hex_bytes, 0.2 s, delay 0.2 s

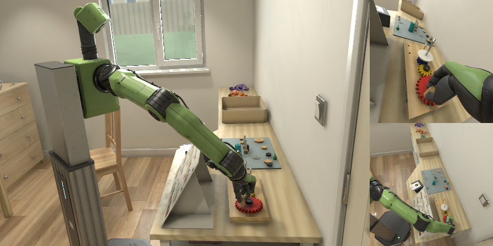R 168 651 1007, -5 100 4, 68 0 73, 9, tips 15 36 124, 23 60 125, 5 61 125, -10 43 56. Base. Camera 737, -2 32 95, 100 6 0

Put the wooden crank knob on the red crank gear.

801806803800800800FFF800800800800800800800800800800800800800800800
